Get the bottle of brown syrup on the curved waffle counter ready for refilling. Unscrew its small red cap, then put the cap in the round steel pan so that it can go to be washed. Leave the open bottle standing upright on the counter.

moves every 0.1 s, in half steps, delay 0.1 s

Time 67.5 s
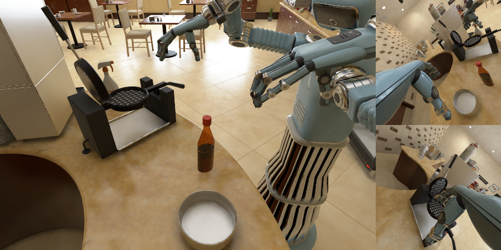C537 R492568442500600500401500515108t516523626i525655627m507655627r489656622l472656603e558562494 L554558345500600500599500485108t516477626i525345627m506345627r489344622l472344603e618576313

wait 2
Le484506501
Le475512502
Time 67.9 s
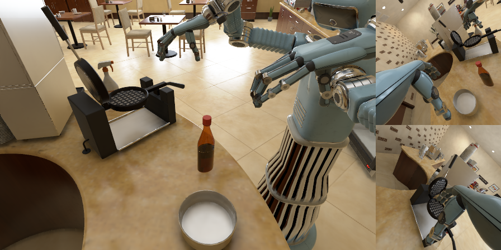C537 R492568442500600500401500515108t516523626i525655627m507655627r489656622l472656603e558562494 L554558345500600500599500485108t516477626i525345627m506345627r489344622l472344603e617576313

Le472512503
Le470510504
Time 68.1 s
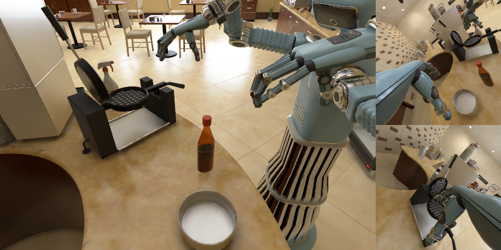C537 R492568442500600500401500515108t516523626i525655627m507655627r489656622l472656603e558562494 L553558345500600500599500485108t516477626i525345627m506345627r489344622l472344603e614578313

R504502502498500499500t500505500i500495500m500495500r500495500l500497502 L500500504500502500500t500493501i500510500m500509500r500509500l500505503
R504512502492498499500 L494504513500508500500t500491502i500512500m500512500r500512500l500509503
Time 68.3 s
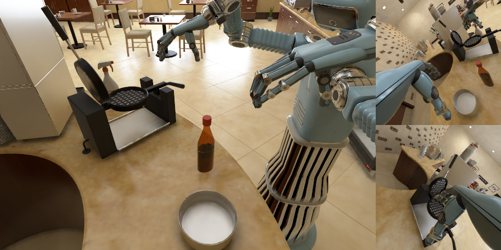C537 R492568442500600500401500515108t516523626i525655627m507655627r489656622l472656603e558562494 L553558345500600500599500485108t516477626i525345627m506345627r489344622l472345603e612579314

R504526500486494498500t500505500i500495500m500495500r500495500l500497502 L487510523500516500500t500489500i500512500m500512500r500512500l500511502
R503540497477492496500t500501500i500499500m500499500r500497500 L478514534500524500500t500489500i500512500m500512500r500512500l500512500
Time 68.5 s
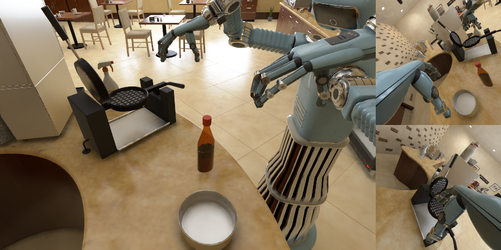C537 R492569441501600497401501514108t516527626i525651627m507651627r489652622l472653605e558564495 L553559346500600500598500482102t516472627i525354627m506353627r489352622l472350607e612579314

R505552498470490493500t500505501i500496501m500498500 L473520540500530500500t500489500i500512500m500512500r500512500l500511499
R507556499468490492500t500501500i500499500m500499500 L471524544500534500500i500512500m500512500r500512500l500511499
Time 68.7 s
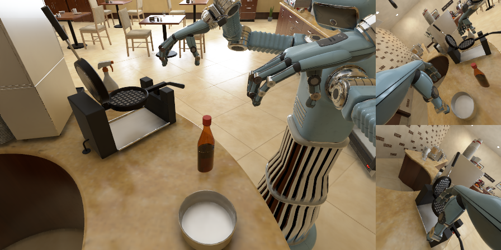C537 R493575440503599486401504510105t516528626i525649627m506650627r489649622l472652606e557573500 L550561351500600500596500471084t516463628i525363627m506362627r489362622l472361607e611580314

R507558499468490494500t500504501i500497501m500498501 L471524548500534500500i500505500m500510500r500510500l500505499
R506560496466490493500t500499499i500501499m500499500 L470522548502534501500t500495498i500505500m500505500r500505500l500505500
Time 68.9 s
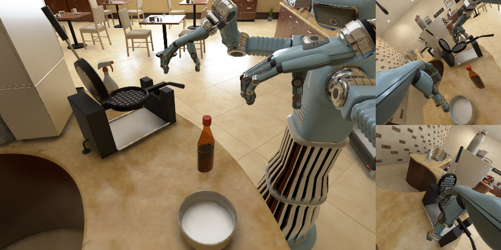C537 R494581440506596474400508505101t516530627i525648628m506649627r489649622l472652606e558582505 L546564356501600500591499458073t516460628i525370627m506370627r489369622l472368606e610580314

R506560496467488491500 L470522548501536503500t500493500i500504500m500503500r500503500
R506560496468488492500 L470524546501536503500t500499500i500501500m500501500
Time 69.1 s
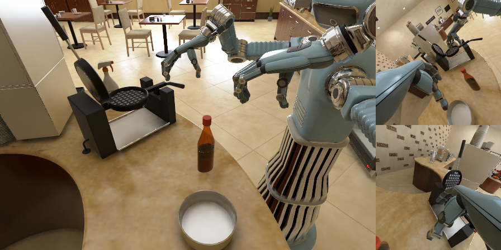C537 R495586439509593465400510501100t516531627i525647628m506648628r489649622l472652606e559587506 L544565360501600500586499449069t516458628i525371627m506373627r489373622l472369606e609579314

R506562496468490494500t500499500 L470524546502534501500t500494501i500505500m500504500
R506562496468490494500 L470524548502534501500t500495500i500501500m500501500
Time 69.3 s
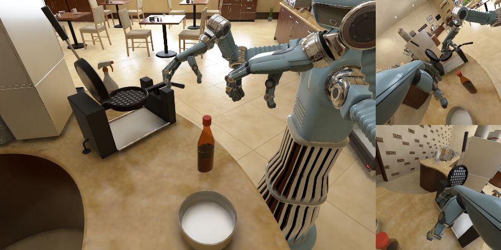C537 R496594437514586452401512493102t516530626i525648627m506648627r489649622l472652606e564601510 L540569366501600500576499435064t516454628i525373627m506374627r489374622l472371606e607578315

R506562496466490493500 L470524548502534501500t500496500
R507562494466488493500 L470524548501536503500t500497499e490460507
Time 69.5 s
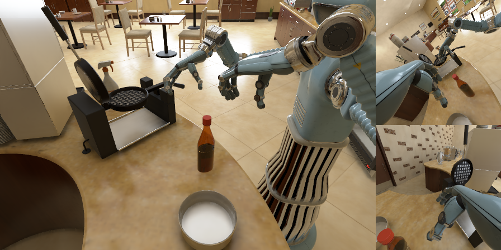C537 R496601436518579442402513488102t516529626i525648627m506648627r489649622l472652606e568610512 L536572371501600500567499425058t516450628i525376627m506376627r489374622l472371606e605575315

R507558494470490493500 L471522544501532503500t500497500i500503500m500501500e491450509
R503546497476492496500 L477518536502526501500t500498500i500499500m500499500e489456510
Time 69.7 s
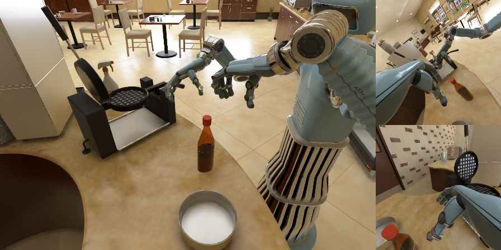C537 R497606435522573435403514483102t516529626i525648627m506648627r489649622l472652606e570614512 L534574375501600499558499419058t516450628i525375627m506375627r489374622l472371606e605572316

R503540497480494495500 L482514529502522501500i500499500
R504536495482494496500 L481512527502518501500m500499500e493448515
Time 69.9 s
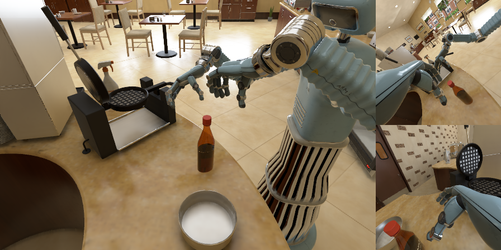C537 R498611435526566429403514478102t516529626i525648627m506648627r489649622l472652606e573620512 L531576380501600500549499413055t516448628i525376627m506375627r489374622l472371606e604566317

R504532495484496497500 L483510523501516503500
R503528499485496495500 L485508519501514503500e474494508
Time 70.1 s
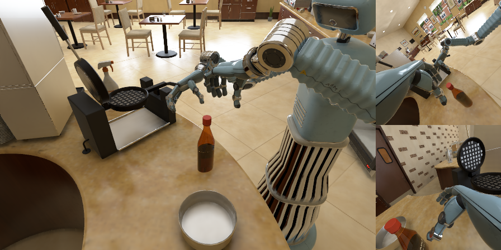C537 R498616434529559424404513474102t516529626i525648627m506648627r489649622l472652606e577626512 L529578383501600500541499409056t516448628i525375627m506374627r489374622l472371606e602559319

R503526497486496496500 L485508518502514501500e463518505
R503524497487496499500 L487508518500512500500
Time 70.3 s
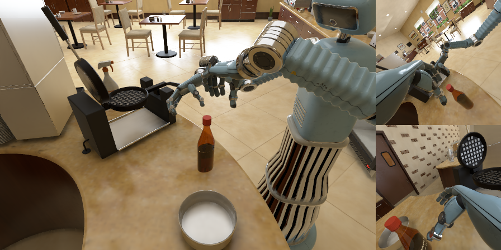C537 R499619433531554421405513472102t516529626i525648627m506648627r489649622l472652606e579628511 L527579385500600500536500407056t516448628i525375627m506374627r489374622l472371606e598561320

R503526497486496498500 L487510518500514500500
R505540494480494495500 L483516527500520500500
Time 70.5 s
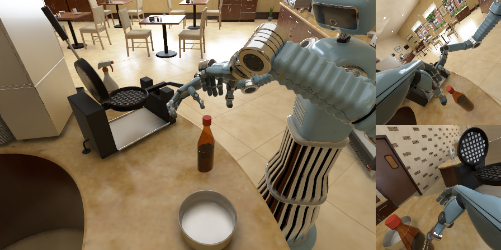C537 R499621433532550419406512469102t516529626i525648627m506648627r489649622l472652606e581631510 L526580387500600500531500405056t516448628i525375627m506374627r489374622l472371606e592565321

R507554490472490494500 L474524537500528500500
R508560486468490492500 L471530544500534500500
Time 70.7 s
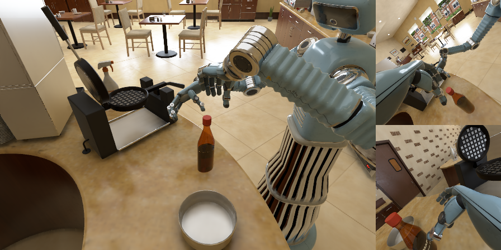C537 R500626432536542417407511465102t516529626i525648627m506648627r489649622l472652606e584635507 L523582391501600500522500402056t516448628i525375627m506374627r489374622l472371606e584570324

R509562484468490494500 L473534545499536502500
R513560482468490494500e517524473 L475538539499536502500
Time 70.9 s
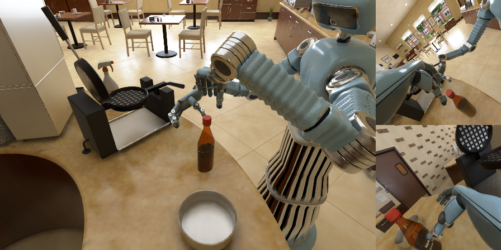C537 R501632430541530414409509460102t516529626i525648627m506648627r489649622l472652606e587639503 L520586396501600500508500400056t516448628i525375627m506374627r489374622l472371606e574575329

R514560480468490492500e510516474 L477540536500534500500
R513558477470490493500e503512460 L482544529500532500500
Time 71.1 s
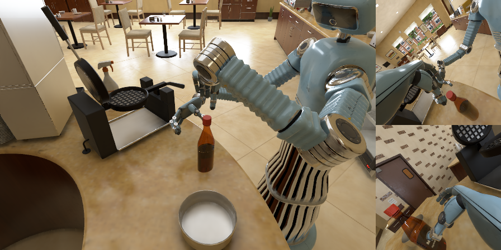C537 R503638428545518412411505455102t516529626i525648627m506648627r489649622l472652606e588641500 L517590400500600500494500400056t516448628i525375627m506374627r489374622l472371606e567579335

R513552477472490494500 L486548522499530502500
R516542474480494495500 L492540512500524500500
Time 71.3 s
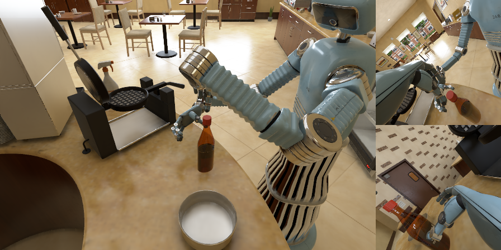C537 R504644425549506413413502451102t516529626i525648627m506648627r489649622l472652606e588642495 L515596403500600500482500402056t516448628i525375627m506374627r489374622l472371606e563581340

R515534476 L498528505500518500500
R511520485 L501514503
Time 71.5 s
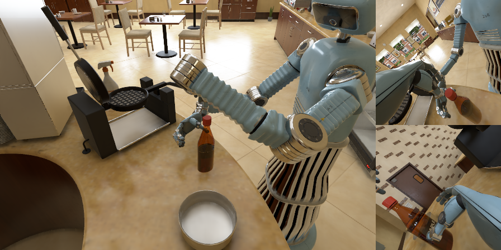C537 R506649422550499414414500450102t516529626i525648627m506648627r489649622l472652606e589643492 L514600404501600500473500404056t516448628i525375627m506374627r489374622l472371606e561583342

L502504501499502502500
hold
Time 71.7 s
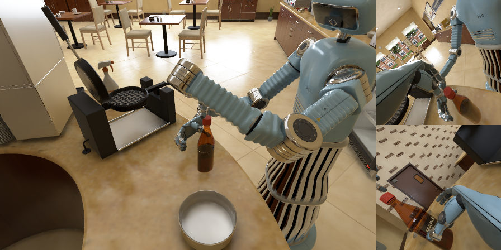C537 R507650421550500413413500450102t516529626i525648627m506648627r489649622l472652606e589643491 L514601404500600500471500404056t516448628i525375627m506374627r489374622l472371606e561583342

L500498500500500500500
hold
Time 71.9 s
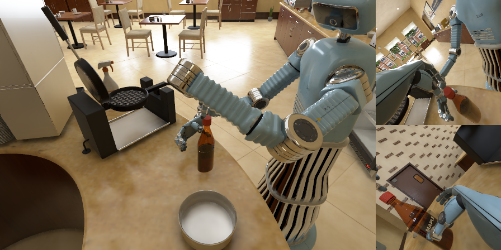C537 R507650421550500413413500450102t516529626i525648627m506648627r489649622l472652606e589643491 L514601404500600500470500404056t516448628i525375627m506374627r489374622l472371606e561583342

hold
hold
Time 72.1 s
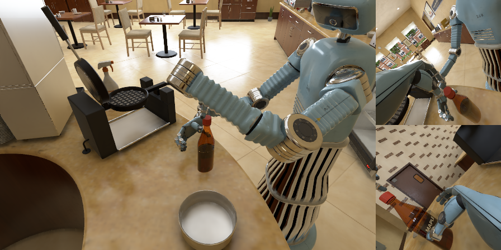C537 R506650421550500413413500450102t516529626i525648627m506648627r489649622l472652606e589643491 L514601404500600500470500404056t516448628i525375627m506374627r489374622l472371606e560583342

L502500501
hold
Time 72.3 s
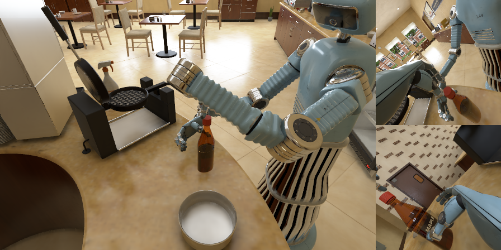C537 R506650421550500413413500450102t516529626i525648627m506648627r489649622l472652606e589643491 L514601404500600500470500404056t516448628i525375627m506374627r489374622l472371606e561583342

hold
R509498491 L502506501
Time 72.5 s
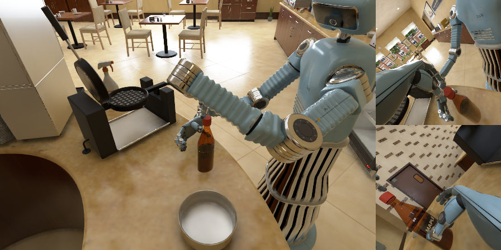C537 R506650421550500413413500450102t516529626i525648627m506648627r489649622l472652606e589643491 L514601404500600500470500404056t516448628i525375627m506374627r489374622l472371606e561583342

R517498477 L502516501
R526498461 L504526502
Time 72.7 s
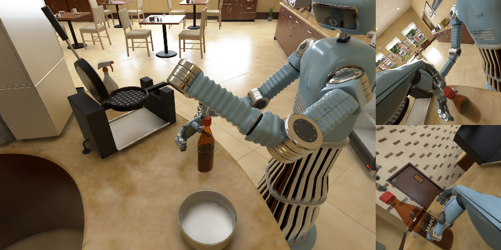C537 R508650420550500413413500450102t516529626i525648627m506648627r489649622l472652606e591644491 L515602404500600500470500404056t516448628i525375627m506374627r489374622l472371606e561584342

R533498451 L504532500
R532498453 L504530500
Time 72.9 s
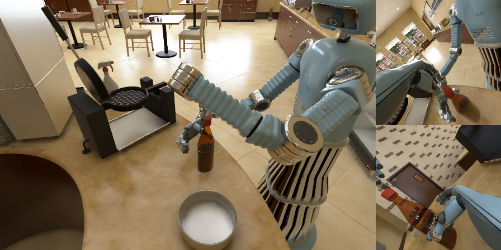C537 R511650415550500413413500450102t516529626i525648627m506648627r489649622l472652606e594646489 L515605404500600500470500404056t516448628i525375627m506374627r489374622l472371606e562586341

R529498460t500502501i500494500m500495500r500495500l500495501e518512495 L504526502
R523498469t500503502l500494500e511506505 L502522501
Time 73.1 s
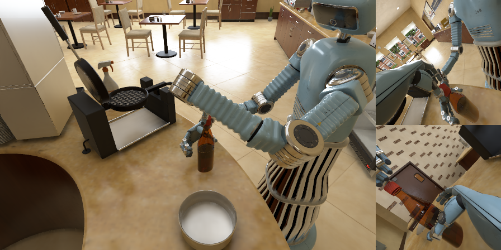C537 R514650410550500413413500450102t516529626i525648627m506648627r489649622l472652606e596648488 L515609404500600500470500404056t516448628i525375627m506374627r489374622l472371606e562588341

R517500477t500504500i500494500m500495500r500495500e507504503 L502518501
R510500487t500505499i500494500m500495500r500495500l500496499e503504499 L502510501
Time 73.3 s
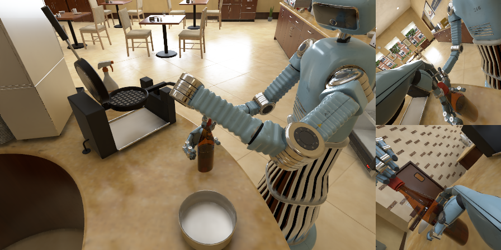C537 R516650406550500413413500450095t516531628i525643627m506643627r489645622l472646607e597648488 L515611404500600500470500404056t516448628i525375627m506374627r489374622l472371606e563589341

Rt500504499i500494500m500495500r500495500l500495500
Ri500494500m500495500r500495500l500495500
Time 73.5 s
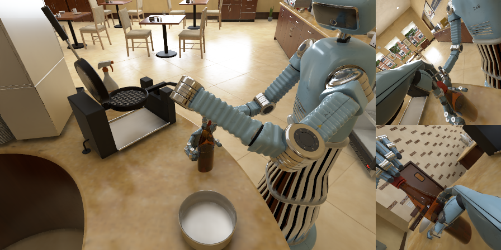C537 R517650405550500413413500450091t516532629i525639627m506640627r489641622l472644606e597649488 L515612404500600500470500404056t516448628i525375627m506374627r489374622l472371606e563589341

Rt500504499i500494500m500495500r500495500l500495500 Lt500495500i500505500m500505500r500505500l500505500
Ri500494500m500495500r500495500l500495500
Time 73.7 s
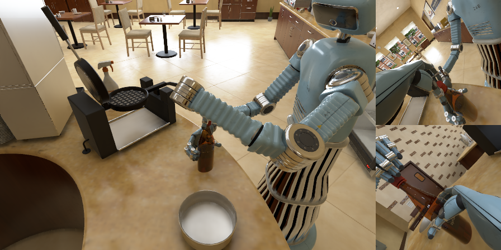C537 R517650405550500414414500450084t516536627i525636627m506637627r489638622l472640606e597649488 L515612404500600500470500404056t516447628i525375627m506375627r489374622l472371606e563589341

Rt500505500i500494500m500495500r500495500l500495500 Lm500505500r500505500l500505500
Rt500505500i500499500m500495500r500495500l500495500 Lt500499500m500501500r500502500l500502500
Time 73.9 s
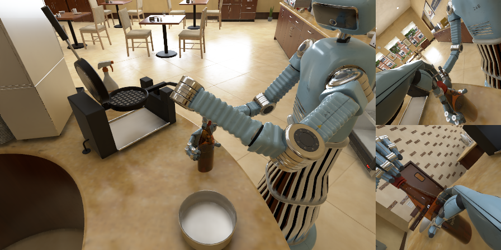C537 R517650405550500414414500450079t516537627i525632627m506634627r489635622l472636606e597649488 L515612404500600500470500404048t516444628i525379627m506379627r489378622l472375606e563589341

Rt500505500m500495500r500495500l500495500 Lt500495500i500504500m500502500
Rt499500500i500498501m500499500r500499500l500495500 Lt500499500i500501500m500501500
